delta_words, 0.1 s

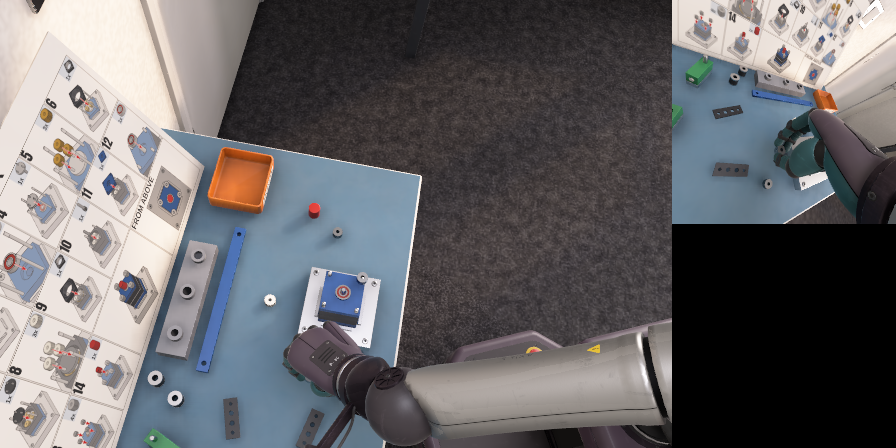R 14 848 165, 0 100 0, -71 0 71, 7, tips 15 35 124, 24 57 125, 6 57 125, -10 43 56, -22 41 51. Base. Camera 925, 5 91 42, 100 -6 0

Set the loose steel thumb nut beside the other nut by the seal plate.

R right 1 down 47 near 1 cw 1 close 7t500506499i499498500m500495498r500500500l501500501 B500500500
